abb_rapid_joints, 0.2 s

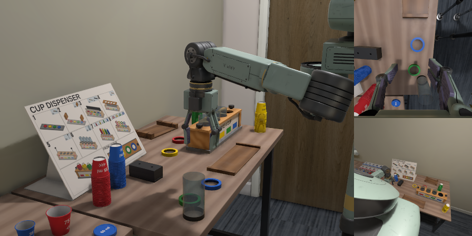R joints -102 102 72 124 70 98 67, 521 228 155, 0 -1 -100, -100 3 0, 72. Torso joints 617. Base. Camera 125 1189 507, 42 -87 -26, -90 -44 -1
MoveAbsJ [-102.2,101.6,71.9,123.9,69.8,97.8,67.0], vmax, fine, tool0;
g_MoveTo 71.9;
Set_torso [617.1];
Set_base [0.0,0.0,0.0];

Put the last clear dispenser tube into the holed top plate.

MoveAbsJ [-107.9,102.2,74.1,119.1,71.5,97.4,77.8], vmax, fine, tool0;
Set_base [0.1,0.0,0.0];
